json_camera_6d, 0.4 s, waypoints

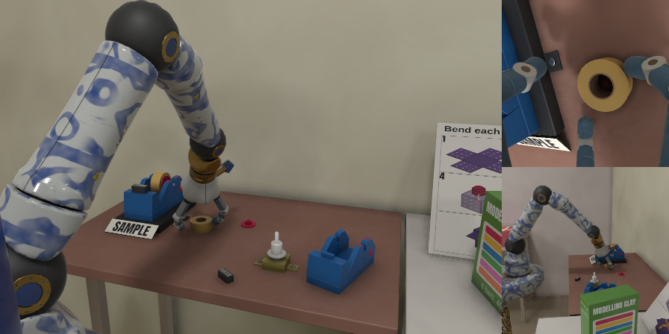R -134 117 1050, -18 67 71, 31 73 -61, 81, tips 0 -49 146, 42 24 147, -42 24 147. Base. Camera 449, 0 -96 -29
{"arm": {"position": [-0.134, 0.117, 1.050], "rotation": [0.933, -0.110, 0.343, 0.310, 0.730, -0.609], "gripper": 0.081, "thumb": [0.000, -0.049, 0.146], "index": [0.042, 0.024, 0.147], "middle": [-0.042, 0.024, 0.147]}, "base": [0.000, 0.000, 0.000]}

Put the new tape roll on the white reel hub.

{"arm": {"position": [-0.134, 0.116, 1.056], "rotation": [0.934, -0.114, 0.339, 0.309, 0.733, -0.606], "gripper": 0.082, "thumb": [0.000, -0.048, 0.147], "index": [0.042, 0.024, 0.147], "middle": [-0.042, 0.024, 0.147]}, "base": [0.000, 0.000, 0.000]}
